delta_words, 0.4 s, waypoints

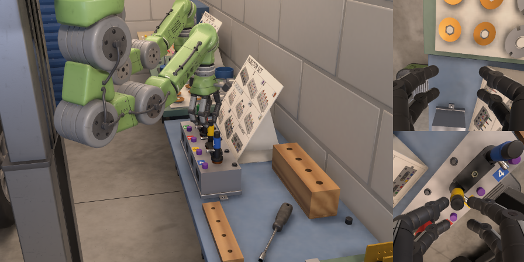R 18 504 1215, 0 100 0, -57 0 -82, 24, tips 19 -20 146, 18 20 146, -18 20 146, -18 -20 146. L -51 484 1682, 0 100 0, 96 0 27, 55, tips 18 36 147, 18 -36 146, -18 -36 147, -18 37 146. Base. Camera 682, -1 41 91, 100 2 0

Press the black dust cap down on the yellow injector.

R right 0 tipaway 0 close 10t499505500i500495500m500500501r500501501 L close 1t500500499i500500500m500500500r500500500
